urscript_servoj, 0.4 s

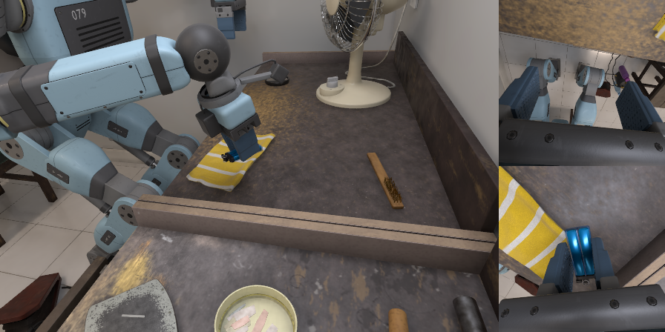R joints 64 54 -61 86 -101 81 -20, 685 -413 88, 19 20 -96, 73 -68 1, 25. L joints 92 12 -84 90 92 -96 78, 563 -32 211, 0 0 -100, 0 -100 0, 94. Torso joints 163. Camera 836 -865 357, -25 80 -55, 96 25 -8
servoj([1.1175, 0.9412, -1.0586, 1.5064, -1.7568, 1.4195, -0.3415]) # right
rq_move(186) # right
servoj([1.6124, 0.2097, -1.4672, 1.5747, 1.6131, -1.6831, 1.3698]) # left
rq_move(0) # left
set_torso([0.163])

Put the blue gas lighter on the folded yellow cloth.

servoj([1.0801, 0.9358, -1.0809, 1.6854, -1.6769, 1.4592, -0.6397]) # right
rq_move(212) # right
